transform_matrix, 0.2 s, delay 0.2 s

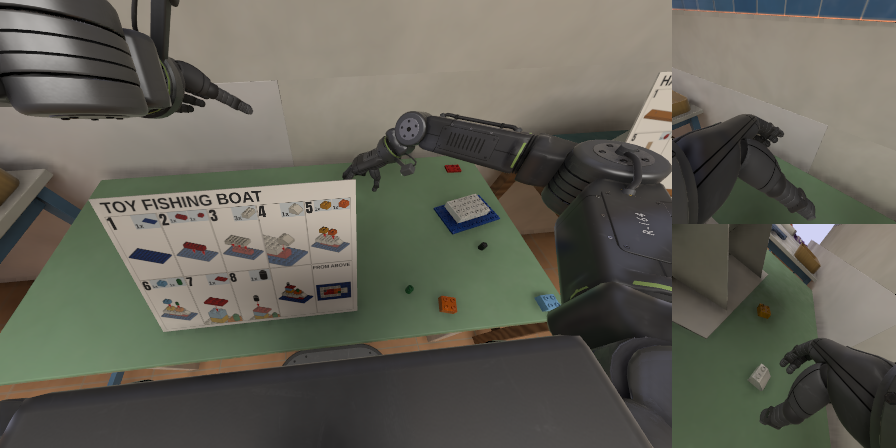R 547 -120 75, -1 0 -100, 23 97 0, 57, tips 12 5 105, 20 75 105, 5 73 105, -8 34 55, -18 33 50. L 477 125 364, 53 -51 -67, -69 -73 1, 81, tips 13 10 103, 18 -89 104, 3 -89 105, -11 -90 102, -24 -88 86. Base. Camera 122 -7 536, 56 -5 -83, -10 -100 0
right matrix: -0.973 0.231 -0.009 0.547 0.231 0.973 -0.002 -0.120 0.008 -0.004 -1.000 0.075; gripper: 0.057; thumb: 0.012 0.005 0.105; index: 0.020 0.075 0.105; middle: 0.005 0.073 0.105; ring: -0.008 0.034 0.055; little: -0.018 0.033 0.050
left matrix: 0.495 -0.685 0.535 0.477 -0.456 -0.728 -0.512 0.125 0.740 0.010 -0.673 0.364; gripper: 0.081; thumb: 0.013 0.010 0.103; index: 0.018 -0.089 0.104; middle: 0.003 -0.089 0.105; ring: -0.011 -0.090 0.102; little: -0.024 -0.088 0.086
base: 0.000 0.000 0.000

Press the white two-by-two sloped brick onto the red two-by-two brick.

right matrix: -0.973 0.232 -0.007 0.545 0.232 0.973 -0.004 -0.086 0.006 -0.006 -1.000 0.062; gripper: 0.052; thumb: 0.012 0.008 0.105; index: 0.020 0.073 0.105; middle: 0.005 0.071 0.105; ring: -0.009 0.034 0.055
left matrix: 0.494 -0.685 0.535 0.477 -0.455 -0.728 -0.513 0.125 0.741 0.010 -0.672 0.363
